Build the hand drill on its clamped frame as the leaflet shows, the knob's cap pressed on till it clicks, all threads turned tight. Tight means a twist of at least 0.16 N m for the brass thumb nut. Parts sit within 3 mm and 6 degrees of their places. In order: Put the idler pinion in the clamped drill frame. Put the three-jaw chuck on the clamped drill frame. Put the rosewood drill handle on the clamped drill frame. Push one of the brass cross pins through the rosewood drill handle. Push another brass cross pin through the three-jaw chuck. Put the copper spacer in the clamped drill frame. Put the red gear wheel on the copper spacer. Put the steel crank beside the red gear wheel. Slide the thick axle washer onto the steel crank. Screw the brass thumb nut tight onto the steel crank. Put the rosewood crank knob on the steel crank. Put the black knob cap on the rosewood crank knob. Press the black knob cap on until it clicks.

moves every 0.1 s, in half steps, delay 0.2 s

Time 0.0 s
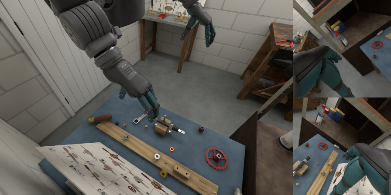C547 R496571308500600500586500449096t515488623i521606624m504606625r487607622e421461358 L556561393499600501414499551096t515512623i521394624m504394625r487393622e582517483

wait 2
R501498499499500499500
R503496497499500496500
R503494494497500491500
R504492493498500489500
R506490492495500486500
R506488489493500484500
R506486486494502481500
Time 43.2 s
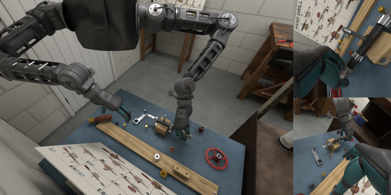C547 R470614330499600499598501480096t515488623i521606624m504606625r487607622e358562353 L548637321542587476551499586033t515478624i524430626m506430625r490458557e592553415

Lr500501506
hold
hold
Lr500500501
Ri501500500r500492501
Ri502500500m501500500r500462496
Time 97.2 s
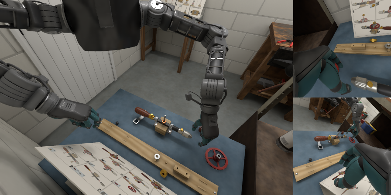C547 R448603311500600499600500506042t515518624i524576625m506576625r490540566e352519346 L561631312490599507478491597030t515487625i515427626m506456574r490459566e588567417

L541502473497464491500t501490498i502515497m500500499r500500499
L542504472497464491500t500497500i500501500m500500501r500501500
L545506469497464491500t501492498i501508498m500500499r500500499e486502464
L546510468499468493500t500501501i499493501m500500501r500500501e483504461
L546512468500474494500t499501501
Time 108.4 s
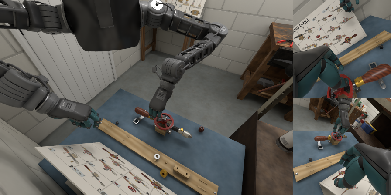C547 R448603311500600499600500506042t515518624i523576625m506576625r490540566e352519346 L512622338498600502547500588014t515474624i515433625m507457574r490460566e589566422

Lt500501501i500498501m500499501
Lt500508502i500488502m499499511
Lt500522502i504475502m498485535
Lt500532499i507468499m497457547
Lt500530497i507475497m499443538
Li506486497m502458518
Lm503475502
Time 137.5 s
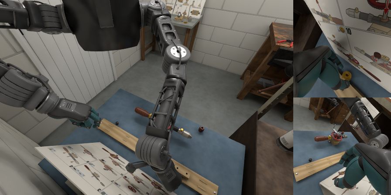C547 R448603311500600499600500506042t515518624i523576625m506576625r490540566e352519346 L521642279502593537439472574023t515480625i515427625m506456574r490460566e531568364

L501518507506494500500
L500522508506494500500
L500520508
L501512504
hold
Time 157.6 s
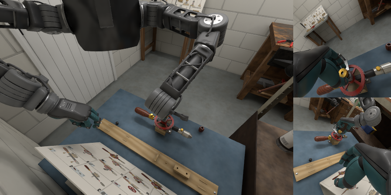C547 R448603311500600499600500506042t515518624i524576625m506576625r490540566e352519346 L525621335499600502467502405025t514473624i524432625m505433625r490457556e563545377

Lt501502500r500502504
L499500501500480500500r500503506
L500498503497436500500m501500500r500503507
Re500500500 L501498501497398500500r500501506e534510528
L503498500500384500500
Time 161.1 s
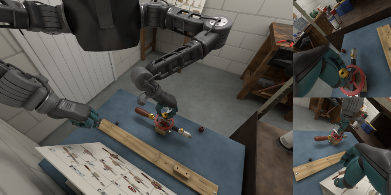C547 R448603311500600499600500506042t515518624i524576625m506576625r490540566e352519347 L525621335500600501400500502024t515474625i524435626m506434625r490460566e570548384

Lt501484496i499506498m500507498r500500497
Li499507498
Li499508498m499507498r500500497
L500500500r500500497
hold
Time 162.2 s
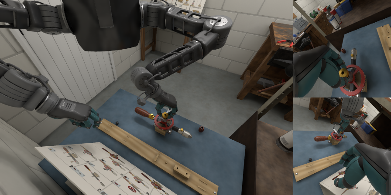C547 R448603311500600499600500506042t515518624i523576625m506576625r490540566e352519347 L525621335500600501400500506021t515472624i524436625m506436625r490459558e572548385

L501502501500616500500
L501502501500616500500t500483495i498509497r500499499e559482596
L501502501499616501500t500481494i498510497m500507497r500499499
L501502504499614501500t500480494r500499499e546498605
L503502503500610500500e535490590
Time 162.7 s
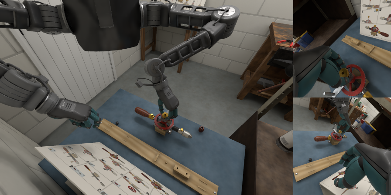C547 R448604311500600499600500506042t515518624i523576625m506576625r490540566e352519347 L525621336500600502449499586020t516472624i524436625m506437624r490458556e586543407

L503502503500596500500m500508497e518480557
Re497500497 L503502503500578503500
L501502501501568501500
L501502501501564501500
L501502501501560501500t499483494i498513496m500510496
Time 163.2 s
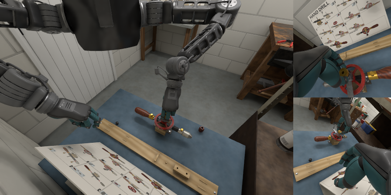C547 R448603310500600499600500506042t515518624i524576625m506576625r490540566e352518346 L525621336500600501525499597020t516470624i524434626m506436625r490457556e591539420

L501502501500558500500e500506497
L501502501500556500500e502526496
L503502503501558501500
L504502502503564500500
L501502501503574500500
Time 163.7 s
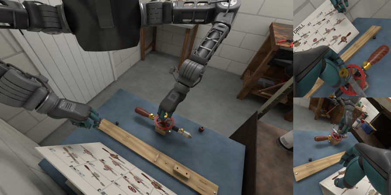C547 R448603311500600499600500506042t515518624i524576625m506576625r490540566e352519346 L525621336500600500575500566020t515470624i523435625m506436625r490457556e591542419

L501502501501580501500
L501502501501594501500
L501502501501608499500e462510415
L501502501501616499500
L501502501501616499500e445502409
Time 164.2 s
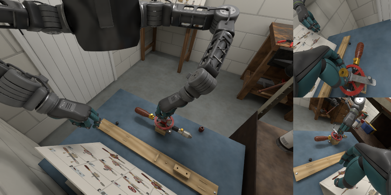C547 R448603311500600499600500506042t515518624i524576625m506576625r490540566e352519346 L525621335499600500600501509020t514470624i523435625m506436625r490457556e588546410

L500502500501616499500i499511497
L500502500501618499500e438498421
L499502501501618499500
L499502501499616499500t503483496i499509498m500509497e447490446
L499502501499616499500t503485496i499507498m500507497
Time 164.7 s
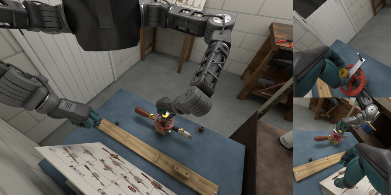C547 R448603311500600499600500506042t515518624i524576625m506576625r490540566e352519346 L525621335499600501549501413020t513471624i524436625m506436625r490457556e571547384

L501500501499608499500t502488497i499506498m500506498e464480470
Re500502500 L500502500500570497500t500495499i499502499m500502499
Lt499501500i500499500m500499500e492492494
L500500500500504500500t499502499i500497500m500496500
Lt499504499i500496500m500495500
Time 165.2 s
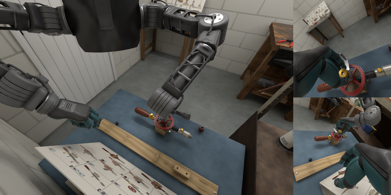C547 R448603311500600499600500506042t515518624i524576625m506576625r490540566e352519346 L525621335500600501468501405021t514473624i524436625m506437624r490457556e563543377

hold
Lt500502500
Lt501501500i500498500r500501504
L500500500500492500500t502500501m500499501r500503506
L500500500500454500500r500502508
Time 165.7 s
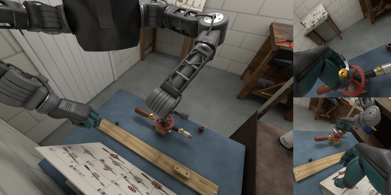C547 R448603311500600499600500506042t515518624i523576625m506576625r490540566e352520346 L525621335499600501468501405030t513476623i524432625m506431625r490457556e563544378

L503502500500412500500e527514524
L503500500500388500500t501500500m500499500r500500504
L503500500500384500500e549514547
L501500501501384501500e559508560
L501500501500384503500r500500501
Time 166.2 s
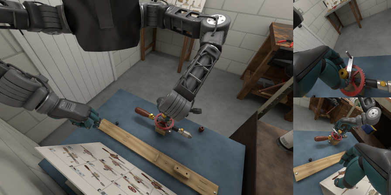C547 R448603311500600499600500506042t515518624i523576625m506576625r490540566e352520346 L525621335500600500530500405031t515476624i524430625m506430625r490460565e571547384

L501500501499382501500e564500583
L501500501499382501500
Re501498501 L501498501499384501500e552488591
L500500503500386503500
L499498501500398503500e530480573
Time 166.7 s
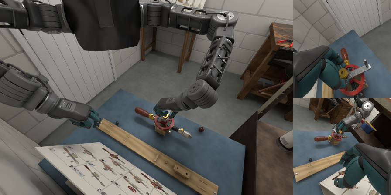C547 R448603311500600499600500506042t515518624i523576625m506576625r490540566e352519346 L525621335501600501598500479032t515477624i524430625m506429625r490460566e585546405

L499500501499414501500
L500500500497422500500e513472543
L500500503500428500500
L499498501500436500500e506488524
L499500501500440500500e506510521
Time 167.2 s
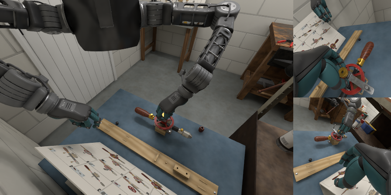C547 R448603311500600499600500506042t515518624i524576625m506576625r490540566e352519346 L525622336500600501582499558032t515477624i524430625m506429625r490460566e590540419

L499500501499438501500e508524523
L499500501500434500500
L500500500500434500500
L500498497500432500500
L499500499499422501500
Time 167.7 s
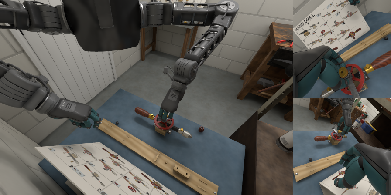C547 R448603311500600499600500506042t515518624i524576625m506576625r490540566e352519347 L525622336500600502538499592032t515477624i524430625m506429625r490460566e591544422

L497500500499410501500
L497500497500398500500e473506418
Re499502499 L497500497501390499500
L497500497501384499500e449506389
L499502501501382499500
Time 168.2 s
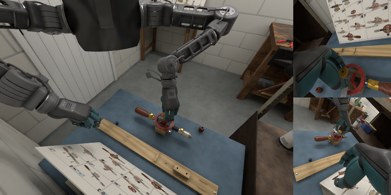C547 R448603311500600499600500506042t515518624i524576625m506576625r490540566e352519346 L525621336499600501462498592032t515477624i524430625m506429625r490460566e586547407

L500498500501382499500t500498500m500501500e435520407
L497502500503384500500t501492499i499503500m500504499r500500499e436520420
L497502500503404500500t500496500i500504500m500505500r500500501e450500440
L499500501503448497500t500499500i500504500m500505500r500500501
Lt500503500i500504500m500504500
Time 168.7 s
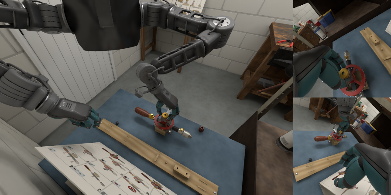C547 R448603311500600499600500506042t515518624i523576625m506576625r490540566e352519346 L525621336498600500401498515027t515473624i523431625m506432625r490460566e572550386

Li500505500m500505500
L500502500501500501500t500498500i500501500m500501500r500500499
Lt500491499i499503499m500503499r500500498
Lt501486497i499505498m500505497r500500497
Lt501485496i499507498m500507497r500500497
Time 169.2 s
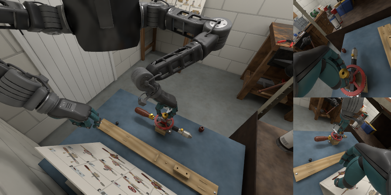C547 R448603311500600499600500506042t515518624i523576625m506576625r490540566e352520347 L525621336500600501400500501024t515475624i524435626m506436626r490460567e571550384

L499500501t501485496i499508498m500509497r500500497
Li499508498r500500497
Lt501485496i499509498r500500497
Lr500500497
Lt501484495r500499497
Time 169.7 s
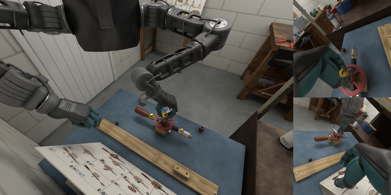C547 R448603311500600499600500506042t515518624i524576625m506576625r490540566e352520347 L525621336499600501400499501021t515472624i524435625m506436625r490460562e571550384

L500500500500522500500i498509497m499509496r500499497
L500500500499566499500t501483495
L500500500499600499500r500499498e548470554
L500500500500614500500t501482494i499510497m500510496
L500500500500618500500r500499499e558478588
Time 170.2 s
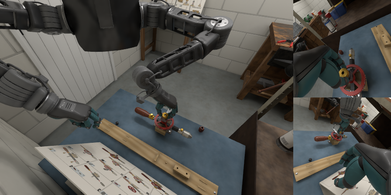C547 R448603311500600499600500506042t515518624i524576625m506576625r490540566e352520347 L525621336500600501402499521020t516472624i524436625m506436625r490459557e573549387

L499500501499618501500r500499499
L500500503499614501500e553488607
L500500503500610500500
L500500503500604500500e524484573
L500500503500588500500
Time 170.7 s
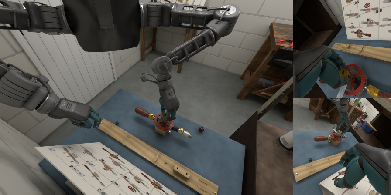C547 R448603311500600499600500506042t515518624i524576625m506576625r490540566e352520347 L525622336500600501468499595020t516471624i524436625m506436625r490457556e587544410

L500500503501572501500
L500500503501564501500e501480510
L501500501501562501500
L501500501501560501500
L501500501501558501500e500512497
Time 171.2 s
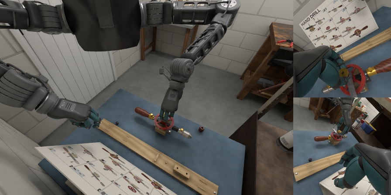C547 R448603310500600499600500506042t515518624i524576625m506576625r490540566e352519346 L525621336501600500547500588020t516471623i524435625m506436625r490457556e591538420

L501500501503558500500t500483495
L503500503503564500500
L501500501501572499500
L501500501501576501500
L501500501503586500500e479514443
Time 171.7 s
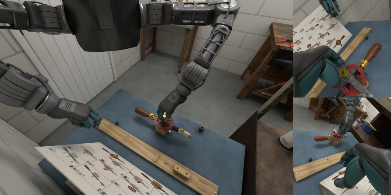C547 R448603310500600499600500506042t515518624i523576625m506576625r490540566e352520347 L525622335500600500586500550020t515470624i524435625m506436625r490457556e590542416

L501500501501602499500
L501500501501614499500e455510408
L501500501501618499500
L501500501501618499500e441502410
L500500500501616499500
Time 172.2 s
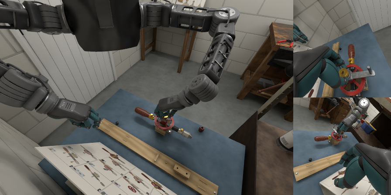C547 R448603311500600499600500506042t515518624i524576625m506576625r490540566e352520346 L525622335500600499597500476020t514471624i524436625m506435625r490457556e584546402

L500500500500616497500t503485496i498508497m500510496e439494428
L500500500500616497500t503488497i498507498m500508497
L500500500500616497500t503487497e448488450
L500500500501616499500
L500500500501588499500t500494499i500503499m500504499e471480478
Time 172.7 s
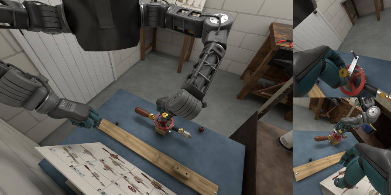C547 R448603311500600499600500506042t515518624i523576625m506576625r490540566e352519346 L525622335499600500517500402021t515472624i524436625m506436625r490457556e567545380

L500500500500542500500t499500500i501500500m500499500
L500500500499510499500t499502500i500498500m500497500
L501500499t499504500i500496500m500495500
hold
Lm500497500r500500501
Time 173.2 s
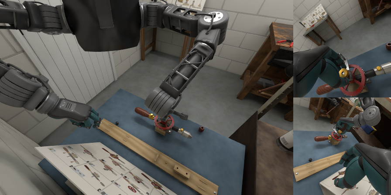C547 R448603311500600499600500506042t515518624i524576625m506576625r490540566e352520347 L525622335499600501468500405024t515473625i524435625m506434625r490457556e563543377

Li500498500m500498500r500501505
hold
L500500500500470500500r500501505
L501500501500426500500r500501505
L503500500500394503500r500501505e538518533
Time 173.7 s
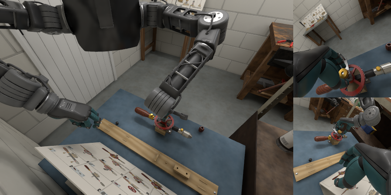C547 R448603311500600499600500506042t515518624i523576625m506576625r490540566e352520346 L525622335500600500469500405031t515476624i524430625m506430625r490458560e563543378

L503500500500384503500r500501504
Re501500499 L501500501501384501500e553506554
L501500501501384501500
L500498500499384501500e561500577
L501500501499384501500
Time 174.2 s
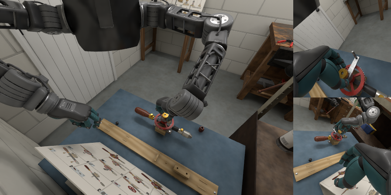C547 R448603311500600499600500506042t515518624i524576625m506576625r490540566e352520346 L525622335500600501551500414032t514476624i524430625m506430625r490459566e572546386

Re500500500 L501500501499384501500e555490591
L500500503499382501500
L499498501499392501500
L499498501499408501500e525474565
L499500501499420501500
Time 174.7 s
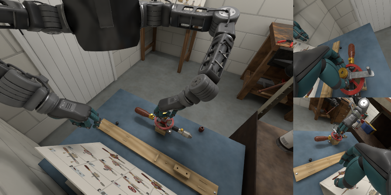C547 R448603311500600499600500506042t515518624i524576625m506576625r490540566e352520346 L525622336501600501599499511032t514476624i524430625m506430625r490460566e588545411

L500498500499428501500
L500500503499434501500
L499498501499438501500e506492524
L497500503500440500500e506512519
L499500501500438500500
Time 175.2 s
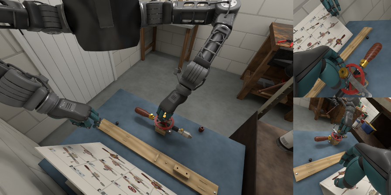C547 R448603311500600499600500506042t515518624i524576625m506576625r490540566e352520346 L525622336500600501571499571032t514476624i524430625m506430625r490460566e591539420

L499500499500434500500
L500500497499434501500
L499500499499430501500
L499500499499416501500
L497498497500402500500e477508431
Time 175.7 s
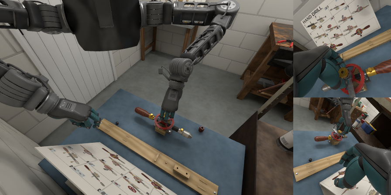C547 R448603311500600499600500506042t515518624i523576625m506576625r490540566e352519346 L525622336500600501521499598032t514476624i524430625m506430625r490460566e591544420

Re500500500 L497498497500394500500
L499500499500388500500
L499500499500384500500
L497504500501382499500t501498500i500502500m501503500e437524400
L497500500503382500500t501495499i499502500m500503499
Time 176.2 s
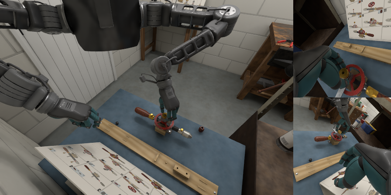C547 R448603311500600499600500506042t515518624i523576625m506576625r490540566e352519346 L525621336499600500444499583032t514476624i524430625m506430625r490460566e585545404

L497500500503388500500t500496500i500503500m500504500e442510429
L499500501504424499500t500496500i500505500m500505500
L500498500503468497500t500497500e480492478
Lt500496500i500501500m500500499
Lt501494498i499502499m500503498
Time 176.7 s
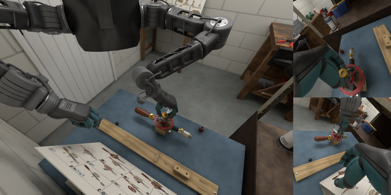C547 R448603310500600499600500506042t515518624i523576625m506576625r490540566e352520346 L525621335500600500400500502024t515472624i524433626m506434626r490460566e571549384

L499502501t501486496i499506498m500506497r500500497
Lt502481494i498510497m500510497
Lr500500497
Li498510497r500500497
hold
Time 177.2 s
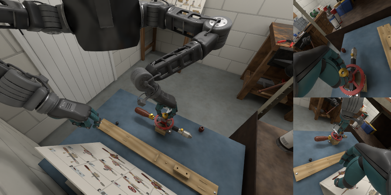C547 R448603311500600499600500506042t515518624i524576625m506576625r490540566e352520346 L524622336500600501400500501020t515470624i524434625m506435625r490460563e570549384

Li499510497r500500497
L500500500500504500500r500500497
L501500501499542501500
L503500500499584501500r500499497e544474547
L504500502500610500500
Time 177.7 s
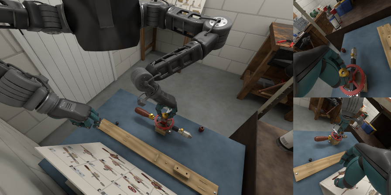C547 R448603311500600499600500506042t515518624i524576625m506576625r490540566e352520346 L524622335500600501400500505020t515470624i524434625m506436625r490459559e572548385

L501500501499616499500e561472583
L501500501499618499500t501481494r500499499
L501500501500616500500
L501500501500612500500e546496602
L501500501499610501500e532484587
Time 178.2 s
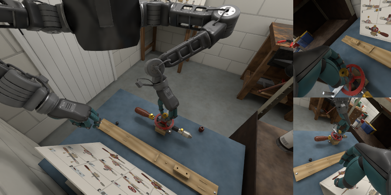C547 R448603311500600499600500506042t515518624i524576625m506576625r490540566e352519346 L525622336500600501449499586020t516470624i524434625m506436625r490458556e586543406

L503500503499596501500
L503500503500578500500
L501500501500568500500t500483494i498511497r500499500e502482517
L501502501501564501500
L503500500501560501500
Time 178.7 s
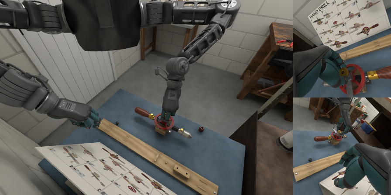C547 R448603310500600499600500506042t515518624i524576625m506576625r490540566e352519346 L525622336501600501525499597020t516469624i524433625m506435625r490458556e591540420

L503500500501556501500e500506497
L501500501500556500500e502528496
L501500501500556500500
L501502501503564500500
L501500501503572500500
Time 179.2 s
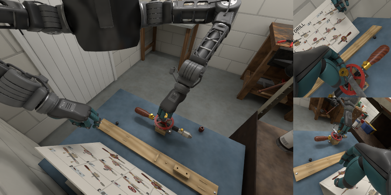C547 R448603311500600499600500506042t515518624i524576625m506576625r490540566e352519346 L525622336500600500575500566020t515469624i524433625m506435625r490457556e590541419

L501500501501578501500
L501500501501592501500
L501500501501608499500e465516418
L500500500501616499500
L500500500501616499500e444504405
